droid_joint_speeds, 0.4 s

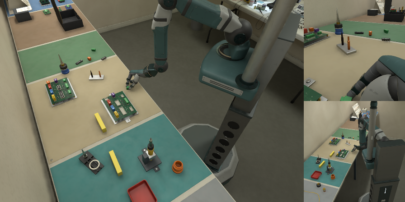R joints -24 61 122 -57 56, 515 247 18, 19 63 -75, 96 -29 0, 3, tips 15 32 125, 16 56 126, 6 44 74. Torso joints 756. Base. Camera -47 902 849, 35 -57 -75, -85 -53 1

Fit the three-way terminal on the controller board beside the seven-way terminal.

[0.00, -0.09, 0.05, 0.03, 0.00, 1.00, 0.003, 0.033, -0.010, 0.006, -0.032, -0.011, 0.001, 0.001, -0.013, 0.000, 0.000, 0.000, 0.000]
